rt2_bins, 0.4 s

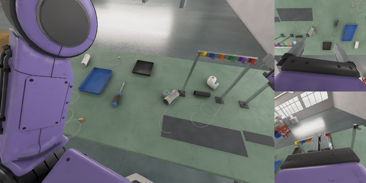R 621 -228 371, 97 21 -11, 20 -97 -15, 11. L 514 137 524, 0 0 -100, 0 100 0, 94. Base. Head 25 50. Camera 120 32 615, 58 27 -77, 42 -91 0

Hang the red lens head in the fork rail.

0 156 121 102 109 109 133 255 128 128 128 128 128 128 0 128 128 128 128 128
